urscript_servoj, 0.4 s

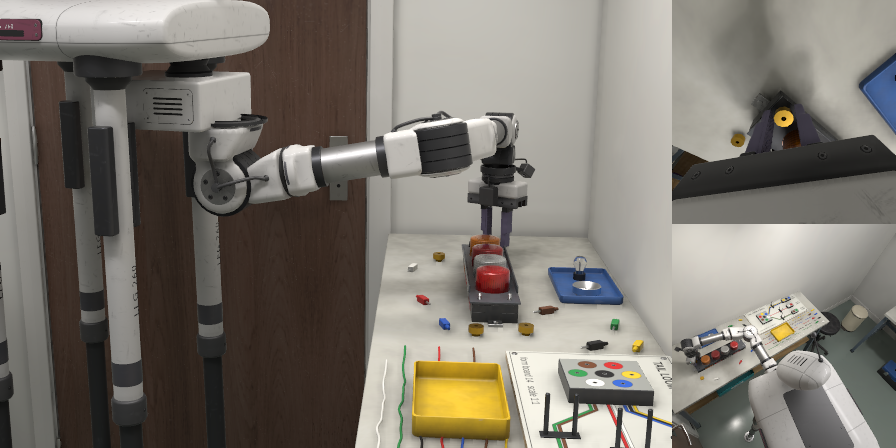R joints -3 101 -94 87 -80 87 21, 632 412 912, 1 -2 -100, 93 -36 2, 30. Torso joints 606. Base. Camera 906 -1405 1389, -31 92 -24, 95 32 0
servoj([-0.0606, 1.7610, -1.6475, 1.5156, -1.3887, 1.5222, 0.3630])
rq_move(185)
set_torso([0.606])
set_base([0.000, 0.000, 0.0000])

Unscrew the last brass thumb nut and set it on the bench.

servoj([-0.0648, 1.8093, -1.7006, 1.5166, -1.3352, 1.4707, 1.3486])
